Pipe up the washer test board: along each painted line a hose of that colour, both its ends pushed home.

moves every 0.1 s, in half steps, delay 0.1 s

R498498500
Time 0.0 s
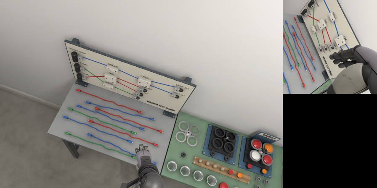C563 R523732295500600500491500600081t513490603i518589604m503590605r489590602e495741233

R496494499e500496500
R496484499e500484500
R496466499e498468500
R496448497e508456501
R498432498e531458509
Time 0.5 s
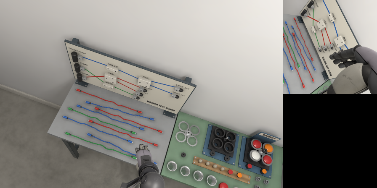C563 R523728295500600500491500600081t513490603i518589604m503590605r489590602e495737233

R498428498e537458511
R500434500e525452508
R498440500e508446503
R496442499e496442499
R496440499e496440499
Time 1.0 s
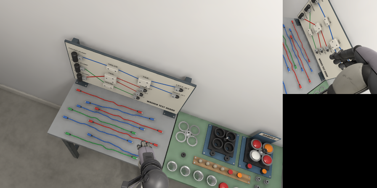C563 R523716295499600500491500600081t513490603i518589604m503590605r489590602e499728234

R496438499e504442501
R498440500e498440500
R498446500e487434494
R498456500e465430489
R496470497e469448489
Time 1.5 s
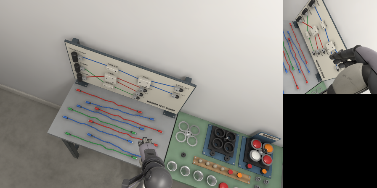C563 R524705295499600500491500600081t513490603i518589604m503590605r489590602e497716233

hold
hold
hold
hold
R496498499
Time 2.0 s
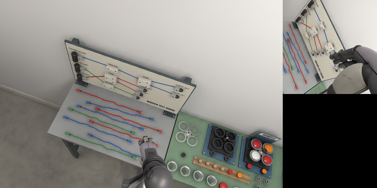C563 R524703295500600500491500600081t513490603i518589604m503590605r489590602e495712232

hold
hold
Ri499500500m500496500r500499500
Ri498500500m500476497r500485501
Ri496500500m501455480r501459492
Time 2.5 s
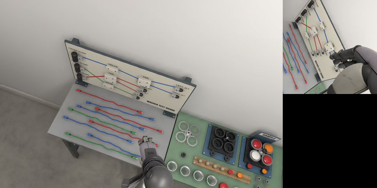C563 R523703295500600500491500600081t513490603i517589604m503583605r489587603e495712233

Ri496500500m502454466r502447467
Rm501471462r502461457
Rm501489474r502483465
Rr501497484
Rr500499494
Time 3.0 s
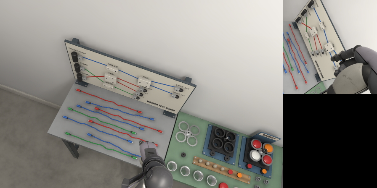C563 R523703295500600500491500600060t513489603i513588604m505537563r492534560e495712233

Rm500500499r500500495
B505501498
B514504494
B525508489
B536511485
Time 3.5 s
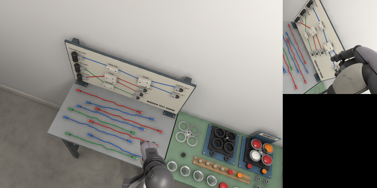C563 R524703296499600500493500600060t513489603i513588604m505536562r492534555e494712237

B546513481
B554515478
B560517475
B565518473
B567518472
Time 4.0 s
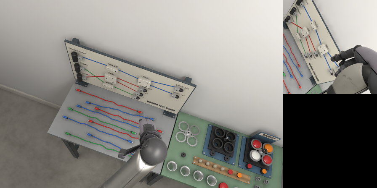C563 R523703318500600500501500600060t513489603i513588604m505536562r492534555e488712260

B567518472
B566518473
B563518474
B558516476
B550514479
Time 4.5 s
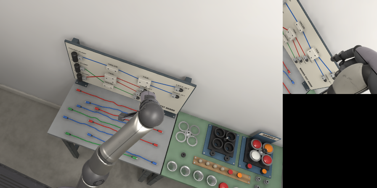C563 R524703344500600500510500599060t513489603i513588604m505536562r492534555e484712288

B542512482
B532510486
B521507491
B510503496
hold
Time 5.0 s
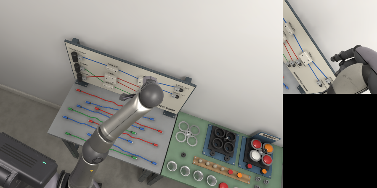C563 R525703355500600500515500599060t513489603i513588604m505536562r492534555e483712300

hold
hold
hold
hold
hold
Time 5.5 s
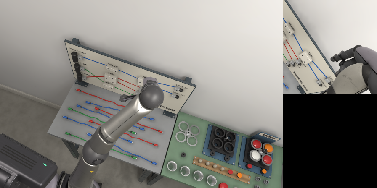C563 R525703354500600500515500599060t513489603i513588604m505536562r492534555e483712300

hold
hold
R508504497504500501500t500506501i500494500
R520514499508502503500t500510499i500488494
R544538502t500512495i500488492
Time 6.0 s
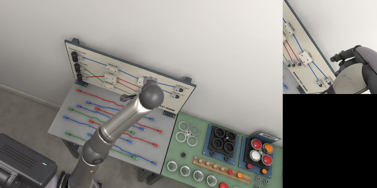C563 R527704354499600501515499599051t513495604i513581605m505536562r492534555e483712300

R566564506506500501500t500513488i500488487
R583596510500498498500t500511488i500490491
R593620514495494493500t500511491i500489495
R592636518489492490500t501511496i501490499
R590646519484490486500t501510498i501495499e521524537
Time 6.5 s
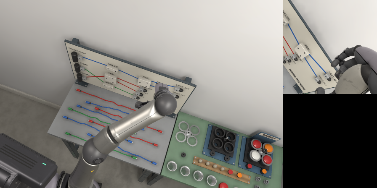C563 R542721356500600502513498599024t513513591i513563592m505536562r492534555e484713301

R582652520481488481500t501504500i501495500e520530545
R578656520479488477500t500501500e517532549
R568658520477486474500e509532550
R558662521478484470500t500501500i500499500e503532551
R545666521477482464500t500501499i500497499e490532553
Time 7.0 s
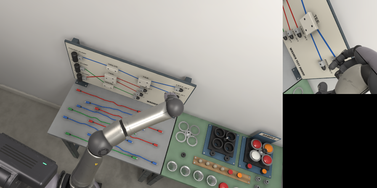C563 R558752360515598489505511599017t514518591i514558592m505536562r492534555e487718310

R533670523478480460500t501510497i502490496m500500498r500500498e478532553
R519672523478480454500t500503499i500497499m500500499r500501500e468530554
R504674525479480452500t500501501i499503501m500500501r500500501e462528551
R490676527483482451500t500498501m500500501r500500501e461528547
R478674529487484452500e470528542
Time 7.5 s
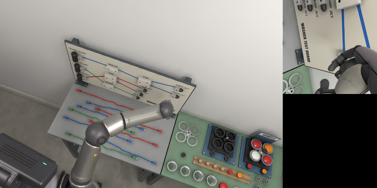C563 R563785365543588480497524597012t514522590i514556591m505536562r492534555e481724320

R468672536494490457500e487530534
R464668541501498464500
R458664550510510475500
R457660556518520488500
R456652562526530502500
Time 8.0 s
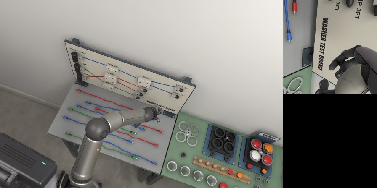C563 R557818373562576481502523597013t514521590i514558592m505536562r492534555e486730324

R462642565533534511500
R471622560536532513500
R481604548535528511500
R489578531527520506500
R496554516520512503500
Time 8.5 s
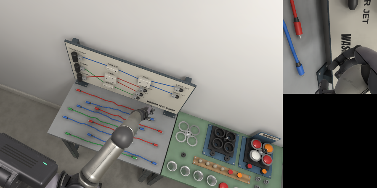C563 R551843384553584485520505598013t514521590i514558592m505536562r492534555e509747321

R497532506512504502500
hold
hold
hold
hold
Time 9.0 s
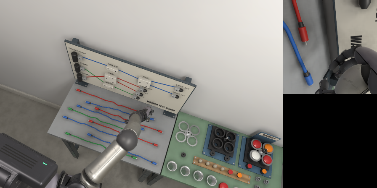C563 R551847385552585488522500597013t514521590i514558592m505536562r492534555e512751321

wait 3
R496496497
hold
hold
R498496498
hold
hold
R502516498t500501500i500499499
R506534501500500498500t500504499i501495498m500500499r500500499
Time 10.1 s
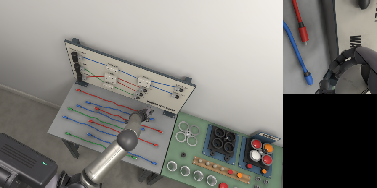C563 R551847385552585488522500598013t514521590i514558592m505536562r492534555e512751320

R508552499t500501500i500499500m500501500r499500500
R510560499t500504499i500496499m500500499r500500499
R508552499t500501501i500499501m500500501r500500501
R504538499t500501500i500498500r501500500
R500522498t501505498i501494498m500500498r500500498
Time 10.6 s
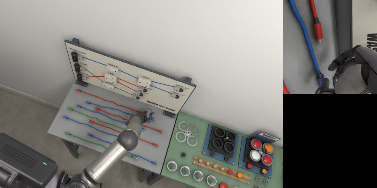C563 R553857385552584488522500597008t514525590i515554591m505536562r492534555e513760323

Rt500500499i500498500m500501500r499500500
Rt501504499i501495499m500500499r500500499
Rt500501502i500498502m500500502r500500502
Ri500496501
Rt500502501i500496501r500500501
